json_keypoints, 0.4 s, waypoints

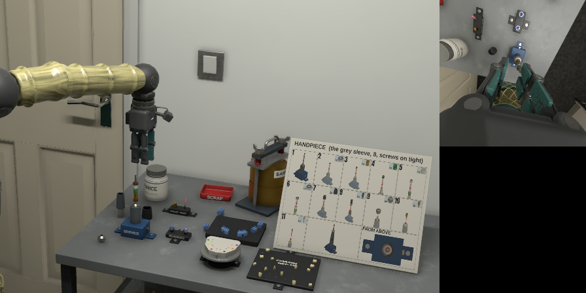R 646 -201 250, 0 1 -100, -45 -89 0, 27. Base. Camera 562 -1902 896, 17 93 -34, 99 -16 5
{"arm": {"points": [645.9, -201.7, 369.8, 656.2, -180.1, 250.0, 635.3, -222.0, 249.7]}, "base": [0.0, 0.0, 0.000]}

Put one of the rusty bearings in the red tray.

{"arm": {"points": [640.5, -227.8, 345.3, 653.5, -208.0, 225.3, 626.8, -246.5, 225.2]}}
